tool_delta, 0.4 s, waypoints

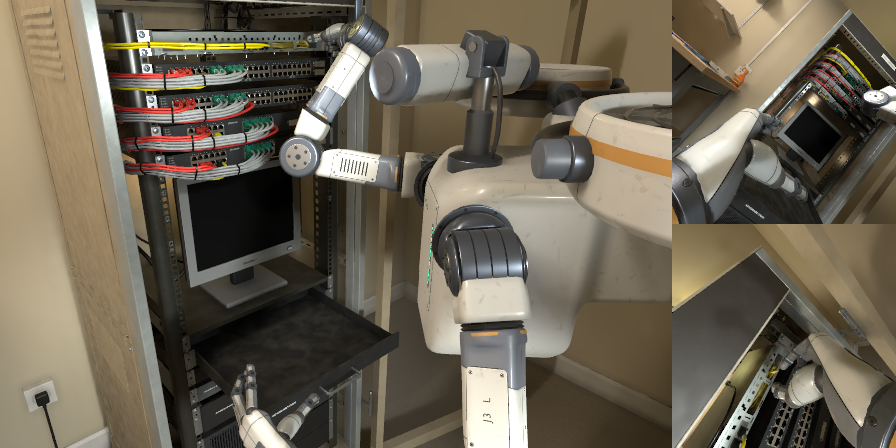R -42 12 1154, -82 11 56, 56 2 83, 12, tips 15 28 124, 15 66 125, 6 44 74, -10 40 66, -21 39 59. L -92 549 630, 17 -10 98, 92 37 -13, 96, tips 15 12 123, 21 -106 124, 4 -106 125, -13 -107 122, -28 -104 102. Camera 765, 0 38 93, 100 0 0

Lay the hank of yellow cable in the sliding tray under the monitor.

R494517522485491461499i500500500m500500500r500500500l500500500 L500500500
